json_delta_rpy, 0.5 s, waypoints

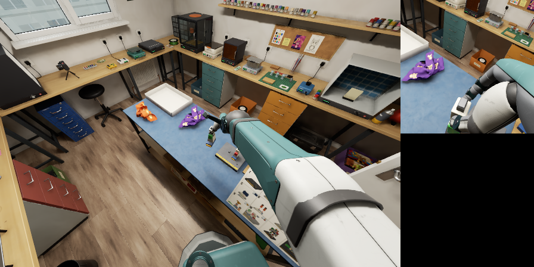R 101 619 1217, -39 23 -89, 65 76 -9, 12, tips 15 27 124, 15 65 126, 6 44 67. Base. Head 77 52. Camera -43 247 1688, 14 60 -79, 98 -22 0

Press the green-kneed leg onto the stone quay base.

{"arm": {"position": {"x": 15.5, "y": 6.8, "z": -16.2}, "rotation": {"roll": 0.6, "pitch": 0.4, "yaw": -1.5}, "grip": 0.00, "thumb": {"thumb_x": 0.7, "thumb_y": 5.2, "thumb_z": -1.1}, "index": {"index_x": 0.9, "index_y": -5.8, "index_z": -1.6}, "middle": {"middle_x": -0.1, "middle_y": 0.1, "middle_z": 0.5}}, "base": {"forward": -0.6, "left": 0.0, "turn_left": 0.0}, "head": {"pan": 0.0, "tilt": 0.1}}
